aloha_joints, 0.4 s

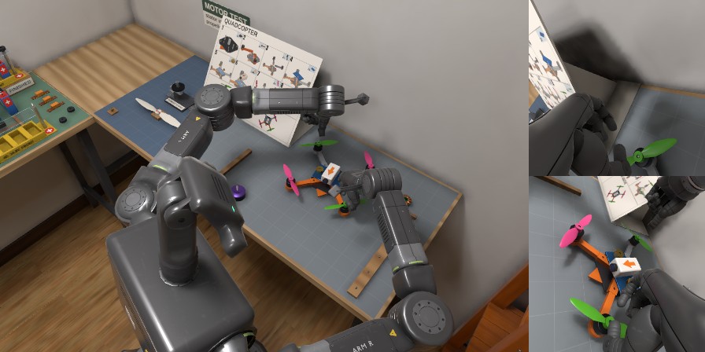R joints 97 17 -80 81 90 -62 -5, 554 61 52, 0 0 -100, 38 92 0, 10, tips 17 29 106, 18 65 107, 6 43 74, -10 40 66, -22 39 59. L joints 111 32 -97 70 64 -101 101, 645 302 92, 0 0 -100, -38 -93 0, 10, tips 17 -29 107, 18 -65 108, 6 -43 74, -10 -40 66, -22 -39 59. Torso joints 188. Base. Camera -11 -362 935, 37 54 -76, 82 -57 0
[1.945, 0.556, -1.698, 1.218, 1.115, -1.771, 1.758, 0.11, 0.017, -0.029, 0.107, 0.018, -0.065, 0.108, 0.006, -0.043, 0.074, -0.010, -0.040, 0.066, -0.022, -0.039, 0.059, 1.696, 0.298, -1.399, 1.412, 1.563, -1.080, -0.081, 0.11, 0.017, 0.029, 0.106, 0.018, 0.065, 0.107, 0.006, 0.043, 0.074, -0.010, 0.040, 0.066, -0.022, 0.039, 0.059, 0.188, 0.000, 0.000, 0.000]

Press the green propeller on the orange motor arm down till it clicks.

[1.944, 0.556, -1.698, 1.218, 1.115, -1.771, 1.757, 0.11, 0.018, -0.029, 0.107, 0.018, -0.065, 0.108, 0.006, -0.043, 0.074, -0.010, -0.040, 0.066, -0.021, -0.039, 0.060, 1.684, 0.279, -1.412, 1.395, 1.551, -1.061, -0.080, 0.11, 0.017, 0.029, 0.107, 0.017, 0.064, 0.107, 0.006, 0.043, 0.074, -0.010, 0.040, 0.066, -0.021, 0.039, 0.059, 0.188, 0.000, 0.000, 0.000]
